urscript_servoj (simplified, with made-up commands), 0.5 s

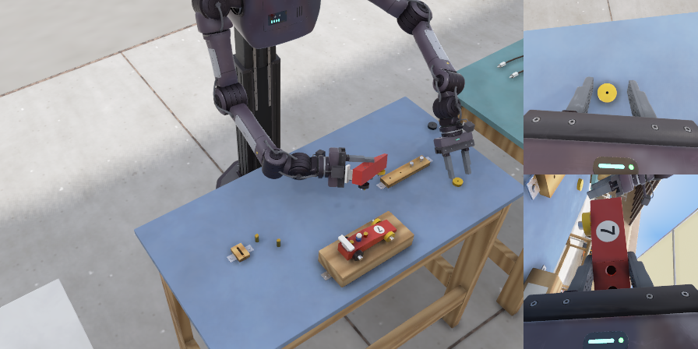R joints 22 3 -5 62 -57 8 63, 629 20 130, 50 86 0, -36 21 91, 44. L joints 50 43 -59 64 -33 -21 -105, 714 308 50, 65 -9 -75, -13 -99 1, 48. Torso joints 812. Base. Camera 1576 -771 1396, -62 29 -73, 44 90 -3
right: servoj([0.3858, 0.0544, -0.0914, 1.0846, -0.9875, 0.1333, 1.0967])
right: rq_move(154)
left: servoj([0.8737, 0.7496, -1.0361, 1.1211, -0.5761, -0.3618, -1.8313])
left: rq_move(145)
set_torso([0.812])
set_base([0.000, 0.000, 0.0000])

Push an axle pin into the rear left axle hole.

right: servoj([0.3885, -0.0033, 0.0098, 1.0578, -1.0564, 0.0608, 1.4504])
right: rq_move(177)
left: servoj([0.8716, 0.7413, -1.0420, 1.0936, -0.5567, -0.3479, -1.8446])
set_base([0.000, 0.000, 0.0002])
